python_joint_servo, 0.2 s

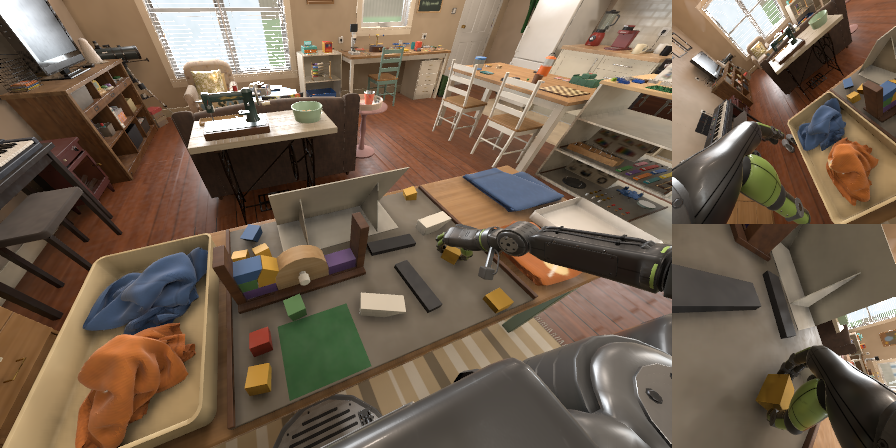R joints 93 97 -125 101 79 -18 -27, 386 -525 815, 16 -30 -94, 87 49 -1, 43, tips 15 15 125, 24 73 126, 7 73 126, -10 40 66, -21 39 59. L joints -13 85 70 120 97 -109 27, 295 414 1196, 0 0 -100, -100 0 0, 96, tips 15 12 123, 23 -106 124, 6 -106 125, -10 -40 66, -21 -39 60. Torso joints 407. Base. Head -20 45. Camera 96 -28 1384, 66 -24 -71, -34 -94 0
right.servo_j([1.624, 1.687, -2.182, 1.759, 1.387, -0.308, -0.473])
right.gripper.move(0.043)
right.move_thumb(0.015, 0.015, 0.125)
right.move_index(0.024, 0.073, 0.126)
right.move_middle(0.007, 0.073, 0.126)
right.move_ring(-0.010, 0.040, 0.066)
right.move_little(-0.021, 0.039, 0.059)
left.servo_j([-0.222, 1.484, 1.216, 2.095, 1.700, -1.898, 0.470])
left.gripper.move(0.096)
left.move_thumb(0.015, 0.012, 0.123)
left.move_index(0.023, -0.106, 0.124)
left.move_middle(0.006, -0.106, 0.125)
left.move_ring(-0.010, -0.040, 0.066)
left.move_little(-0.021, -0.039, 0.060)
torso.move(0.407)
base.move(0.000, 0.000, 0.000)
head.move(-0.349, 0.785)

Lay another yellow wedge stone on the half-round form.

right.servo_j([1.625, 1.688, -2.180, 1.761, 1.384, -0.310, -0.471])
right.gripper.move(0.025)
right.move_thumb(0.017, 0.033, 0.121)
right.move_index(0.023, 0.066, 0.124)
right.move_middle(0.006, 0.065, 0.123)
right.move_ring(-0.010, 0.040, 0.063)
right.move_little(-0.021, 0.039, 0.057)
